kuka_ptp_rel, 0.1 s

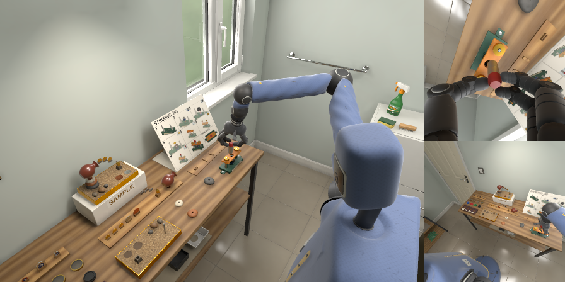R joints 133 65 -127 118 -83 -2 114, 685 -519 143, 25 -19 -95, 89 43 14, 13, tips 0 -20 159, 15 19 161, -15 12 158. Torso joints 565. Base. Camera 120 515 995, 45 -68 -58, -83 -55 0

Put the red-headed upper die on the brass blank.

PTP_REL {A1 -0.40, A2 0.24, A3 -0.16, A4 0.01, A5 0.19, A6 -0.71, A7 0.55}
GRIP(0.0)
SET_index({index_x 0.0, index_y -1.0, index_z -1.0})
